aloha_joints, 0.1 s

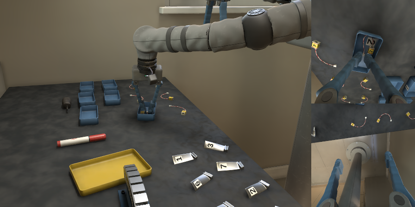R joints 106 38 -90 122 -111 112 -140, 399 -115 268, 0 0 -100, 13 -99 0, 124. L joints 73 -9 -81 34 -131 93 -83, 641 -85 18, -1 -14 -99, 99 -11 1, 6. Camera 755 840 395, -15 -92 -36, -99 15 0
[1.275, -0.164, -1.406, 0.585, -2.282, 1.622, -1.443, 0.05, 1.842, 0.666, -1.568, 2.130, -1.936, 1.954, -2.436, 1.00]

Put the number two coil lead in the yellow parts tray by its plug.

[1.299, -0.136, -1.413, 0.647, -2.276, 1.656, -1.445, 0.05, 1.842, 0.666, -1.567, 2.131, -1.936, 1.954, -2.435, 1.00]
